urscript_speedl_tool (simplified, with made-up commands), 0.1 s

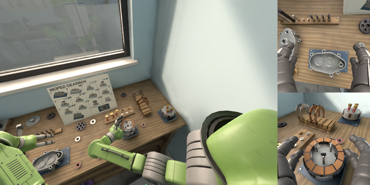R -74 679 360, 54 39 75, 81 0 -59, 114, tips 18 -65 147, 18 65 147, -18 59 148, -18 -59 147. L -554 605 197, -29 91 30, 89 15 43, 126, tips 18 74 147, 18 -74 147, -18 -74 147, -18 74 147. Base. Camera 770, 0 72 70, 100 0 0

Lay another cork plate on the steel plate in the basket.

right: speedl(in_tool([-0.035, 0.003, 0.010, 0.00, 0.00, 0.00]), a=5)
right: rq_move(23)
right: set_thumb([0.000, 0.000, 0.000])
right: set_index([0.000, 0.000, 0.000])
right: set_middle([0.000, 0.000, 0.000])
right: set_ring([0.000, 0.000, 0.000])
left: speedl(in_tool([0.000, 0.000, 0.000, 0.00, 0.00, 0.00]), a=5)
left: rq_move(0)
left: set_thumb([0.000, 0.000, 0.000])
left: set_index([0.000, 0.000, 0.000])
left: set_middle([0.000, 0.000, 0.000])
left: set_ring([0.000, 0.000, 0.000])
set_base([0.000, 0.000, 0.00])
